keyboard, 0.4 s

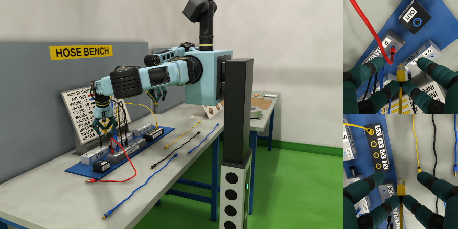R -91 300 1515, 9 99 12, 82 0 -57, 40, tips 19 -28 131, 19 29 131, -19 10 132, -19 -9 132. L -315 372 1185, -8 94 34, -97 1 -24, 40, tips 19 28 131, 19 -28 131, -19 -9 132, -19 9 132. Base. Camera 574, -1 25 97, 100 2 0

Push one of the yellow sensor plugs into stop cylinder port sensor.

R> a27 r27 s20 i10 e3 l8 x1 L> a50 f51 w60 i4 q21 j2
